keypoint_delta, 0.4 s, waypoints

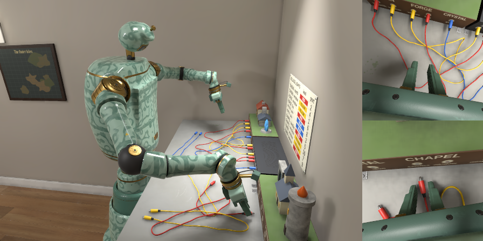R 205 614 686, 42 91 -2, -5 0 -100, 23. L 225 474 1367, 33 94 -7, -21 0 -98, 21. Base. Camera 641, -2 36 93, 100 5 0

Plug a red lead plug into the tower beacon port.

R500514501500500499500500499 L500500500 B500500500
